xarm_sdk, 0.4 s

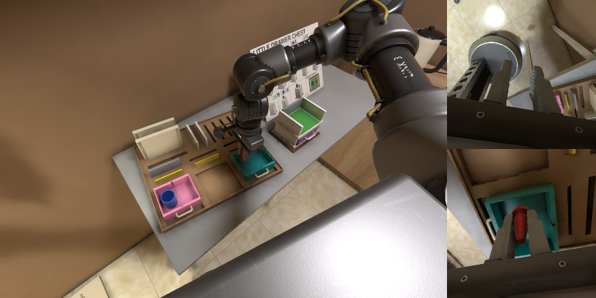R 447 -259 95, 0 0 -100, 100 7 0, 16. L 400 385 348, 0 0 -100, 87 -50 0, 26. Base. Camera 118 -31 639, 55 -26 -79, -42 -91 0
right.set_servo_cartesian([447.0, -259.1, 94.9, -179.7, 0.0, 93.9])
right.set_gripper_position(123)
left.set_servo_cartesian([399.7, 384.8, 347.7, 179.9, 0.1, 60.1])
left.set_gripper_position(200)
base.move(0.0, 0.0, 0.0)

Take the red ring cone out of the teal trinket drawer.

right.set_servo_cartesian([444.7, -170.8, 87.4, -179.8, -0.1, 93.5])
right.set_gripper_position(68)
left.set_servo_cartesian([399.3, 384.6, 347.7, 179.9, 0.1, 60.1])
